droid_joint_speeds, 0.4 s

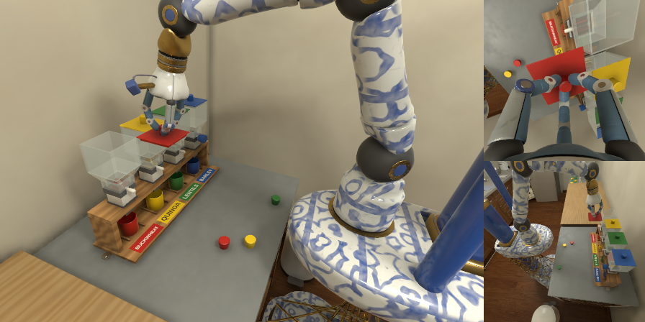R joints -29 20 -22 89 6 59 53, 571 100 357, 24 0 -97, 68 -71 17, 15, tips 0 -14 145, 14 8 146, -15 8 146. Torso joints 577. Base. Camera 209 567 609, 27 -82 -51, -93 -35 7

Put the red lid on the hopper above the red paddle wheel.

[0.13, 0.68, 0.08, -1.18, 0.14, 0.52, 0.11, 0.90, 0.000, 0.000, 0.000, 0.000, 0.003, 0.000, 0.000, -0.002, -0.001, 0.000, 0.000, 0.000, 0.000]
